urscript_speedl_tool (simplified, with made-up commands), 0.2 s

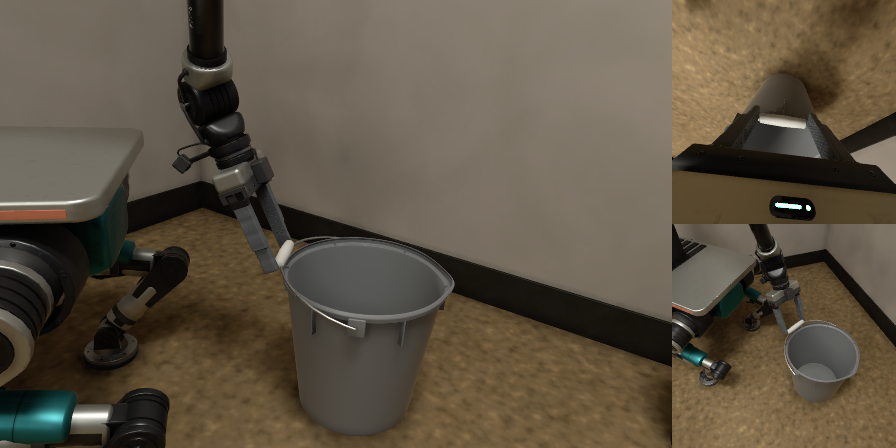R -79 372 755, 40 91 -5, 13 0 99, 90. Camera 653, 2 38 92, 100 -6 0

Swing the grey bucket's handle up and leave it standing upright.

speedl(in_tool([-0.129, 0.001, -0.109, 0.03, -0.07, -0.02]), a=5)
rq_move(89)
